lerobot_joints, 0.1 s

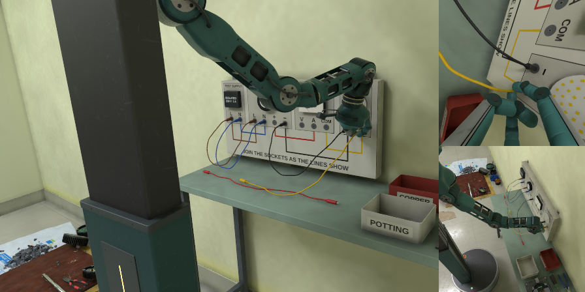R joints 29 40 64 15 -108 -20, 631 -194 1036, 68 15 -72, 73 -22 64, 16, tips 0 29 105, 8 5 153, -9 5 153. Torso joints 824. Base. Camera -543 -621 1357, 73 63 -26, 63 -77 -9
{"j1.pos": 28.7, "j2.pos": 40.0, "j3.pos": 63.9, "j4.pos": 15.1, "j5.pos": -108.1, "j6.pos": -20.3, "grip.pos": 11, "thumb_x.pos": 0.0, "thumb_y.pos": 29.0, "thumb_z.pos": 105.3, "index_x.pos": 8.3, "index_y.pos": 4.8, "index_z.pos": 153.0, "middle_x.pos": -8.6, "middle_y.pos": 5.0, "middle_z.pos": 153.1, "t1.pos": 823.5, "forward.pos": 0.0, "left.pos": 0.0, "turn_left.pos": 0.0}

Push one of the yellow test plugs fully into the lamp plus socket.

{"j1.pos": 28.3, "j2.pos": 41.7, "j3.pos": 60.5, "j4.pos": 15.0, "j5.pos": -106.4, "j6.pos": -20.4, "grip.pos": 13, "thumb_x.pos": 0.0, "thumb_y.pos": 29.0, "thumb_z.pos": 106.1, "index_x.pos": -11.3, "index_y.pos": -6.0, "index_z.pos": 139.5, "middle_x.pos": 11.0, "middle_y.pos": -5.8, "middle_z.pos": 139.4, "t1.pos": 823.5, "forward.pos": -0.1, "left.pos": 0.0, "turn_left.pos": 0.0}
